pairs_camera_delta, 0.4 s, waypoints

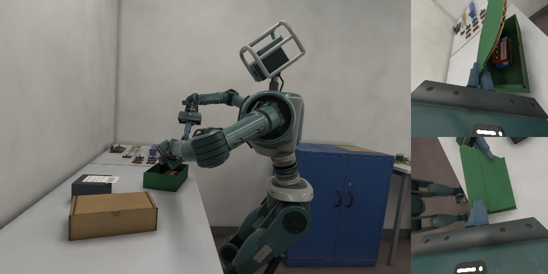R -92 -10 1280, -15 88 -46, -99 -9 14, 0. L -179 97 1129, -37 27 89, 57 82 -2, 6. Base. Camera 379, 8 -99 -12

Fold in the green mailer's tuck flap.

R: position x=-11 y=+13 z=-113 rotation rx=-0.1 ry=+0.0 rz=-0.1 grip=+1 | L: position x=-1 y=+1 z=+0 rotation rx=+0.2 ry=-0.1 rz=-0.3 grip=-5 | base forward=+0 left=+0 turn_left=+0.0
